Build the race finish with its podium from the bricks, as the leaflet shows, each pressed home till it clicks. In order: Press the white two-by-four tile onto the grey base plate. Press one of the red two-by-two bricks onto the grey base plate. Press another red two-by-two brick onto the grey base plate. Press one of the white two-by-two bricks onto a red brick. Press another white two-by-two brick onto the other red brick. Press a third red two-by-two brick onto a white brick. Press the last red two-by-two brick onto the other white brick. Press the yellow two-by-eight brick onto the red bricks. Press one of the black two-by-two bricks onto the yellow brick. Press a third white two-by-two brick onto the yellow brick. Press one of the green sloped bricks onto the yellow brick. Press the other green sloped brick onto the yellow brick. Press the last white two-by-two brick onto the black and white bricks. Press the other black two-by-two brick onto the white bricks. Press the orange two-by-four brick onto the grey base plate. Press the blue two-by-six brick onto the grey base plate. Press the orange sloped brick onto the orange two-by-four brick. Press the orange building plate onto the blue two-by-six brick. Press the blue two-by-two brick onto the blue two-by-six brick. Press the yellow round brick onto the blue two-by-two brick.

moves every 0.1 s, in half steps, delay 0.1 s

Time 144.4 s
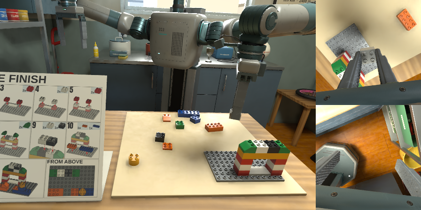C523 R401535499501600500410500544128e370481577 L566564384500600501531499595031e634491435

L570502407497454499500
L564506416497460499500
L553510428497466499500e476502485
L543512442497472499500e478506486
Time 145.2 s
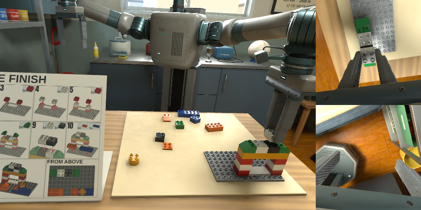C523 R401535498501600500410500544128e370481577 L582568363500600501494499600031e630494433

L502502499497498499500
hold
hold
L501498504500500500500
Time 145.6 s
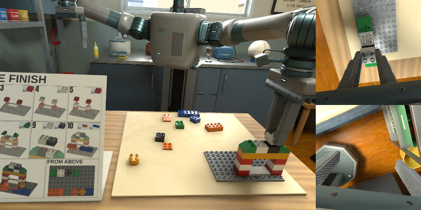C523 R401535499501600500410500544128e370481577 L582569362500600500493500600031e630494432

hold
L499500503
hold
hold
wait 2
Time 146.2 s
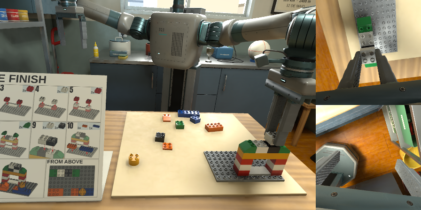C523 R401535498501600500410500544128e370481577 L582569362500600500493500600031e630495432

hold
L499498503
L498498504
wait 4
L499498503
L499500503
L501504504
L502506503
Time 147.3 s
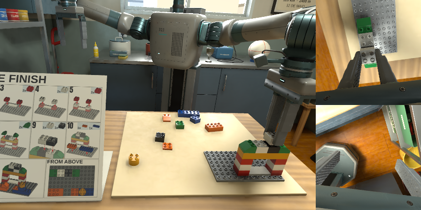C523 R401535498501600500410500544128e370481577 L581569362500600500493500600031e630495432

L503506501
L503508501
L501514502
L501520502
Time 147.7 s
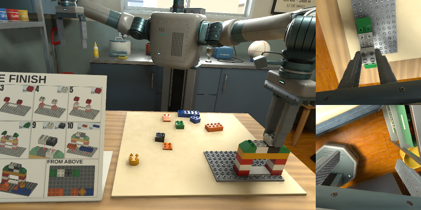C523 R401535499501600500410500544128e370481577 L582570362500600500493500600031e630495432

L501526502
L501524502
L501520502
L501506502
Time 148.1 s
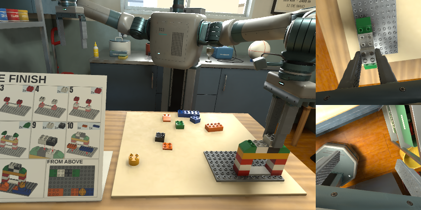C523 R401535499501600500410501544128e370481577 L581571362500600500493500600031e630496432

L503494501
L501492502
hold
L502492503
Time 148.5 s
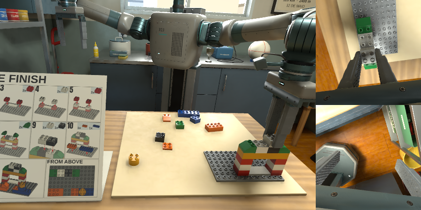C523 R401535498501600500410500544128e370481577 L582571362500600500493500600031e630496432

hold
hold
hold
hold
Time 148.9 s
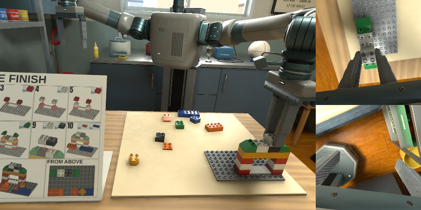C523 R401535499501600500410500544128e370481577 L582570362500600500493500600031e630495432

L498506501
L499514503
L499506503
L499498503500500500510
L499496503500500500508
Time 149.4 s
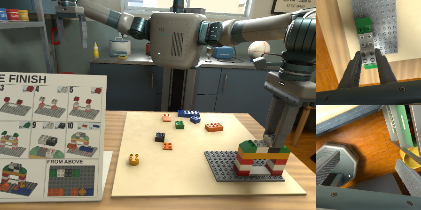C523 R401535499501600500410500544128e370481577 L582571362500600500493500600031e630496432

hold
L501494502
L502492503
L501478502
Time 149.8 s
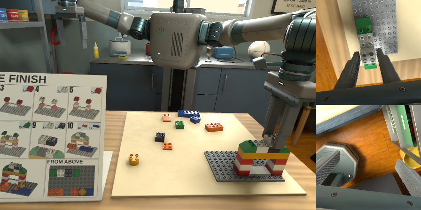C523 R401535498501600500410500544128e370481577 L582571362500600500493500600039e630496432

L498464504500500500508
L482454512
L459454525500502500500
L429468541500506500500e476476492
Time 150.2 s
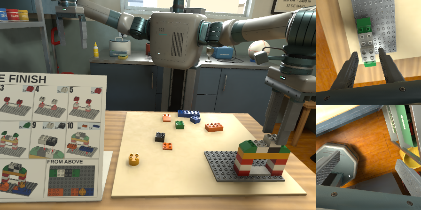C523 R401535498501600500410500544128e370481577 L581567363500600500493500600047e630494433

L405488552500508500500e464480486
L387506561500508500500e456486481
L380516566500510500500e449492478
L377524568501510502500e443496476
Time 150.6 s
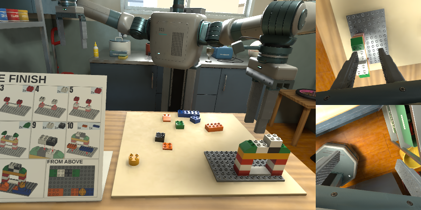C523 R401535499500600500410500544128e370481577 L567563369500600499497501600047e626491431

L378528570501510502500
L376534571501510502500
L378536570501510502500
L377540568501510502500
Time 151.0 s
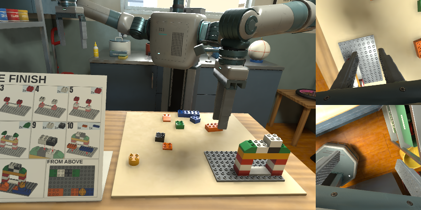C523 R401535499501600500410500544128e370481577 L548568380500600499502501600047e618490428

L380542566501510502500e413508474
L386546564501508502500e410508476
L393546560500508500500
L406544553500508500500
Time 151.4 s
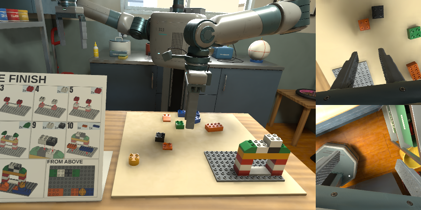C523 R401535499501600500410500544128e370481577 L528575390500600500508500600047e605491423

L419544547
L434542537499506503500
L446540531
L464538522
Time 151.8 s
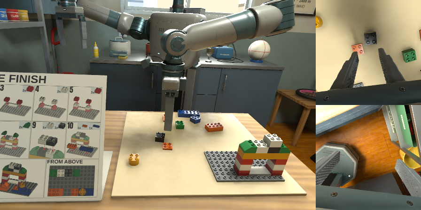C523 R401535499501600500410500544128e370481577 L513582398501600500511500599047e592493421

L480532513
L493522507500502500500
hold
hold
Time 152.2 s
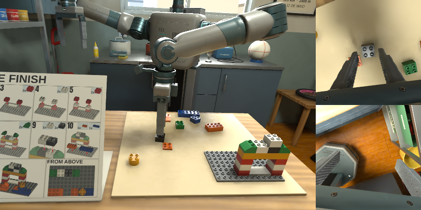C523 R401535499501600500410500544128e370481577 L509588401500600500513500599047e588496420

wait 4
L503498501
L504500499
hold
hold
hold
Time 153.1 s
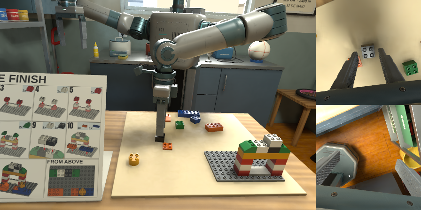C523 R401535499501600500410501544128e370481577 L509589400500600500513500599047e588497420

L498520501
L497540502500498500500
L497546502
L498536501
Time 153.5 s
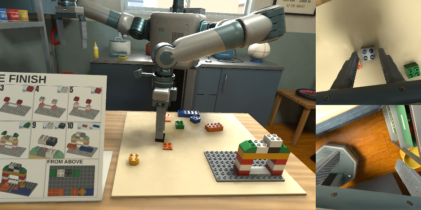C523 R401535499501600500410501544128e370481577 L508593400500600500513500599047e587498420

hold
L501508502
hold
hold
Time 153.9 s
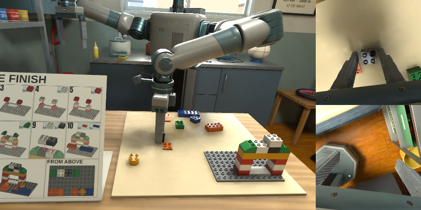C523 R401535499501600500410500544128e370481577 L508596400501600500512500599047e586501419

hold
hold
L501498502501500502471
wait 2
L503498501
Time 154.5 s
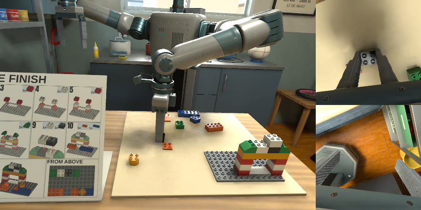C523 R401535499501600500410501544128e370481577 L508596400500600500512500599030e587501419

L503488501
L503472501
L514456496e509474503
L532446483500498500500
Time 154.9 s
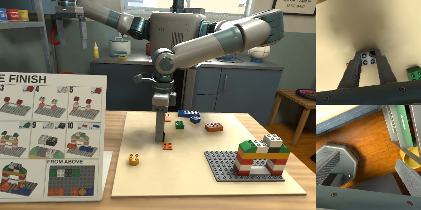C523 R401535499501600500410501544128e370481577 L508595400500600500512500599030e587501419

L557440469500496500500
L578436455500494500500
L593436445500492500500
L603436438499490498500
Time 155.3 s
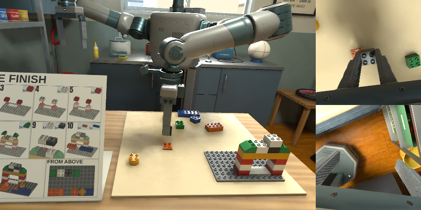C523 R401535499501600500410501544128e370481577 L515586396500600500511500599030e594496421

L609438437499490498500
L612440434499490498500e572480521
L614444433500490500500e564484520
L616446432500490500500e559486520
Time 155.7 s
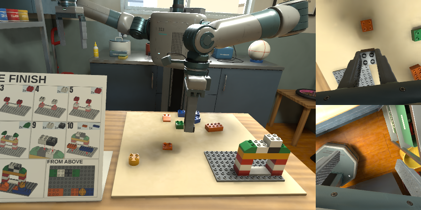C523 R401535499501600500410501544128e370481577 L532576386500600500505500600030e607493424

L616450432500490500500
L616452432499490498500
L612458434499492498500
L606462439499492498500
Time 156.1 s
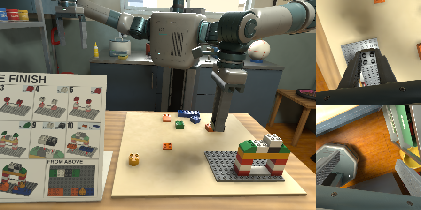C523 R401535499501600500410500544128e370481577 L550568375499600500500500600030e617491427

L598472444499492498500
L588482451499492498500
L570498460
L545518474
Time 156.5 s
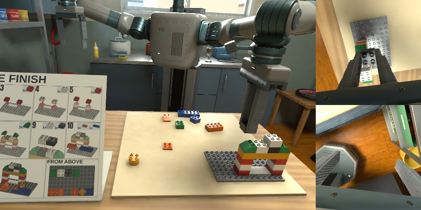C523 R401535499501600500410500544128e370481577 L568563364500600500495500600030e623492430

L525530488500498500500e498510497
L511530495
L504522499
L501512502
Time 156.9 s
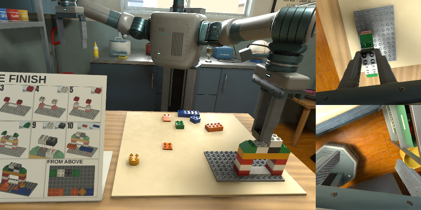C523 R401535498501600500410500544128e370481577 L572567362500600500494500600030e624493429

hold
hold
hold
hold
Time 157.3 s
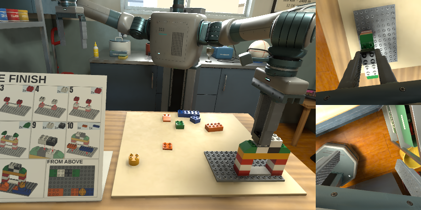C523 R401535499501600500410500544128e370481577 L572569361500600500494500600030e624493429

hold
L499498503
L498498504
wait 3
L504498502
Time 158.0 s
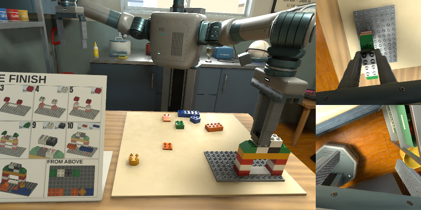C523 R401535499501600500410500544128e370481577 L572569362500600500494500600030e624493429

L506500501
L507504503
L507506503499500498500
L506506501
L503506501
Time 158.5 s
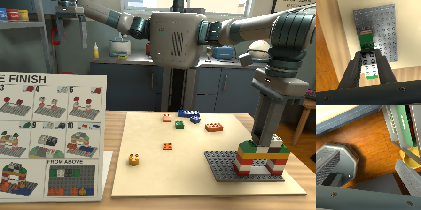C523 R401535499501600500410500544128e370481577 L573569362500600500494500600030e624494430

L503510501
L501516502
L502522503
L502528503
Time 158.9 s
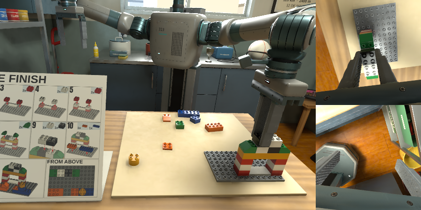C523 R401535499501600500410501544128e370481577 L573570362500600500494500600030e624494429

hold
hold
L501510502
L501496502
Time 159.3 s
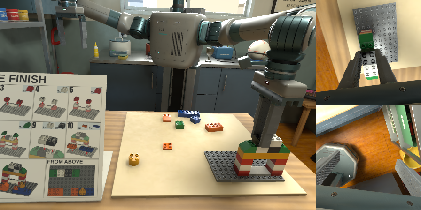C523 R401535499501600500410501544128e370481577 L573571362500600499494501600030e624495429

L502494503
hold
L502494503
hold
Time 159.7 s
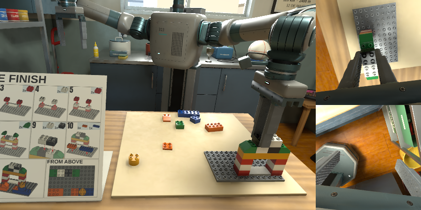C523 R401535498501600500410500544128e370481577 L573571362500600500494500600030e624494429

hold
hold
hold
L501490502
L501486502
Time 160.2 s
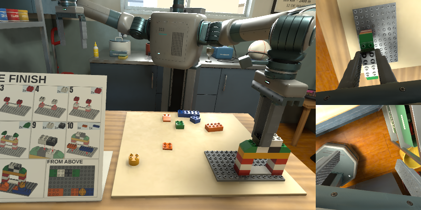C523 R401535498501600500410500544128e370481577 L573570362500600500494500600030e625494430

L499486503
hold
hold
hold
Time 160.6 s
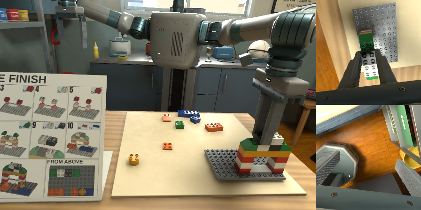C523 R401535499501600500410500544128e370481577 L573569362500600500494500600030e625494430

L501512502
L501524502
L501518502
L501498502500500500510
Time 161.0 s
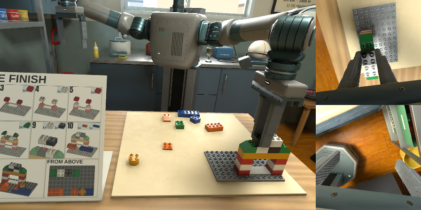C523 R401535499501600500410500544128e370481577 L573571362500600500494500600030e624495430

L501498502500500500509
hold
hold
L499492503
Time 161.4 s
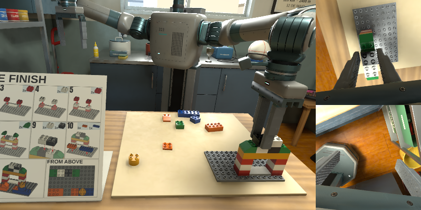C523 R401535498501600500410500544128e370481577 L573571362501600500494500600039e624495429

L499478503
L501464504500500500508
L498448516500498500500
L497444536500496500500
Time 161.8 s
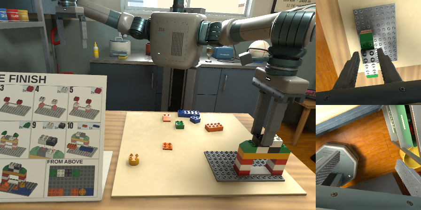C523 R401535498501600500410500544128e370481577 L573567362500600500494500600047e624494430

L490460567500494500500
L485482597500492500500e548484528
L482506618500490500500
L482522628501490502500
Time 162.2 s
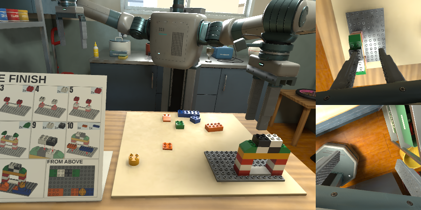C523 R401535499501600500410500544128e370481577 L571562372501600499490501600047e630491433

L480534632501488502500
L480544632503488501500
L479550630503488501500
L481554626503490501500e526518514
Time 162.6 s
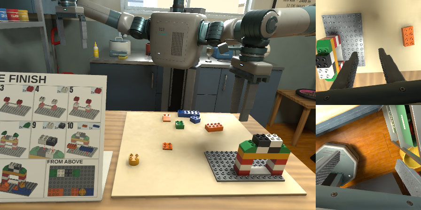C523 R401535499501600500410500544128e370481577 L568567393500600499484501599047e639492438

L482558620503490501500e518518509
L482558610501490502500e514514507
L485556597501492502500
L488552583501494502500
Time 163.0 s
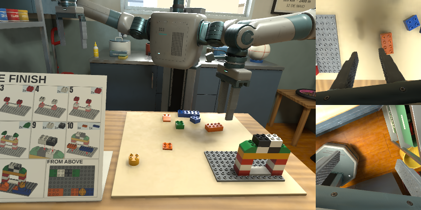C523 R401535499501600500410500544128e370481577 L564577411501600499478501598047e643495440

L490548567503494501500
L492546553
L496540537
L497534521
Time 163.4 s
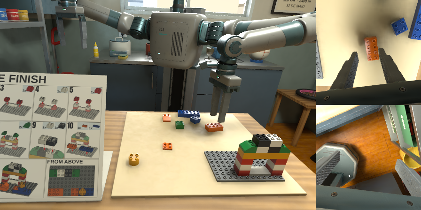C523 R401535499501600500410500544128e370481577 L563585422501600500475500597047e643497440

L499522510
hold
hold
hold
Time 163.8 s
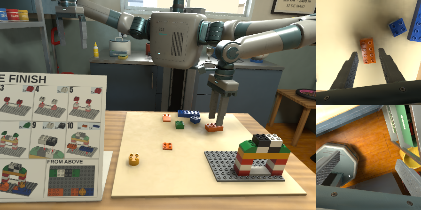C523 R401535498501600500410500544128e370481577 L563589423500600500475500597047e643499439

hold
L501518502
L501536502
L501540502
L499532503
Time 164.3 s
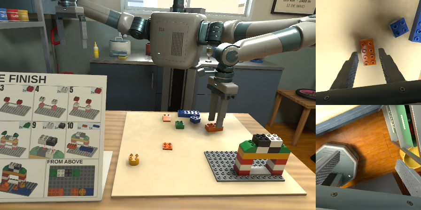C523 R401535499501600500410500544128e370481577 L563592423500600500475500597047e643500439

L500518500498500501500
hold
L501502502
hold
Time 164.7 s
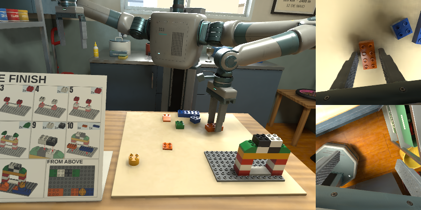C523 R401535499501600500410500544128e370481577 L563596423500600500475500597047e642502438

hold
L501498502500500500471
hold
hold
hold
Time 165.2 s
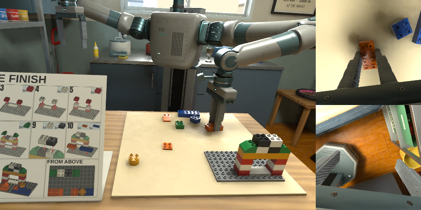C523 R401535499501600500410500544128e370481577 L563596423500600500475500597030e642502439

L502492499
L504478492
L513466479500502500500e507484507
L522462461500506500500e512480511
L534464439500508500500
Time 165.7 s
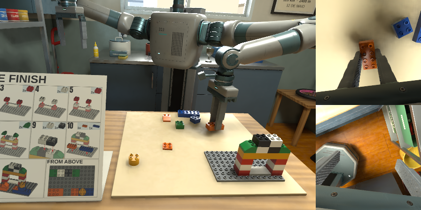C523 R401535499501600500410500544128e370481577 L563593422500600500475500597030e643501439

L546468418500512500500
L554474404499512498500
L560480395499514498500
L560486395499514498500
